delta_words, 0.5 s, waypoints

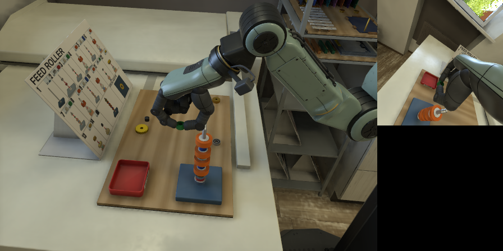R -5 418 499, -4 100 -1, -98 -4 22, 4, tips 22 39 128, 24 71 130, 8 54 76, -13 52 67. Base. Camera 663, 2 64 77, 100 -3 0

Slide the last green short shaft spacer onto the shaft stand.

R right 56 down 1 away 34 ccw 10 tipright 1 close 4t501507498i501495497m500499500r500500500 B500500500
